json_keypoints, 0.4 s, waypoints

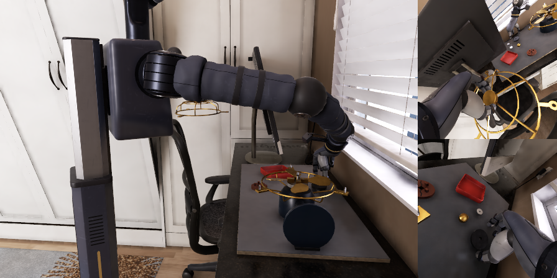R 665 -183 66, 0 1 -100, 41 91 0, 45, tips 15 5 124, 15 88 126, 6 44 74, -10 40 66, -21 39 59. L 404 322 325, 0 0 -100, -87 49 1, 33, tips 15 -24 124, 23 -71 126, 7 -72 125, -10 -43 56, -22 -42 51. Base. Camera -117 -932 454, 41 89 -23, 91 -42 -2
{"right": {"points": [665.3, -183.4, 186.4, 651.3, -212.3, 66.3, 678.4, -152.9, 66.6], "thumb": [14.7, 5.4, 124.2], "index": [14.9, 87.6, 125.5], "middle": [6.4, 43.7, 74.3], "ring": [-9.8, 40.2, 65.9], "little": [-21.0, 39.2, 59.3]}, "left": {"points": [404.8, 321.4, 445.4, 381.2, 334.9, 325.5, 427.4, 308.8, 325.2], "thumb": [15.2, -23.5, 124.3], "index": [22.7, -71.3, 125.6], "middle": [6.7, -71.8, 125.3], "ring": [-9.9, -43.2, 55.9], "little": [-21.8, -41.7, 51.1]}, "base": [0.0, 0.0, 0.000]}

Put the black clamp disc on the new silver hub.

{"right": {"points": [664.5, -183.1, 156.7, 650.3, -212.2, 36.6, 677.7, -153.0, 36.7], "thumb": [14.9, 4.8, 124.1], "index": [14.9, 87.5, 125.6], "middle": [5.7, 43.8, 73.6], "ring": [-9.8, 40.1, 65.9], "little": [-21.6, 39.3, 59.4]}, "left": {"points": [404.6, 320.9, 445.9, 387.6, 330.7, 326.0, 420.8, 311.9, 325.8], "thumb": [17.7, -42.6, 119.3], "index": [23.7, -61.7, 123.5], "middle": [4.7, -61.7, 121.2], "ring": [-10.0, -43.4, 55.7], "little": [-21.4, -41.7, 51.1]}}
